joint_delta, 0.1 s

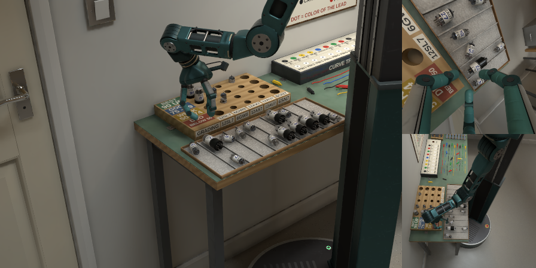R joints 23 15 78 -25 -112 -97, 360 -117 90, -18 39 -90, 50 83 26, 45, tips 0 -31 152, 27 16 152, -27 15 152. Torso joints 824. Base. Camera 450 1356 859, -4 -87 -49, -100 8 -4

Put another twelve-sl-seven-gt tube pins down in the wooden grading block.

R499539390557506493501t500501500i499500500m500500500 B500500500
